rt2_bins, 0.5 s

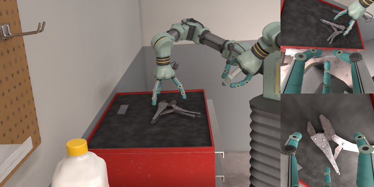R 336 -471 1021, -3 -3 -100, 32 95 -4, 142, tips 0 -82 147, 71 41 147, -71 41 147. L 298 -155 1134, 23 -67 -71, -27 -74 61, 33, tips 0 25 146, 22 -12 146, -21 -12 146. Camera 1328 678 1499, -57 -77 -29, -79 61 -8

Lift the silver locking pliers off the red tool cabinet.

0 128 127 100 128 129 128 0 128 128 128 128 128 128 128 128 128 128 128 128 128 128 128 194 128 128 128 128 128 128 128 128 128
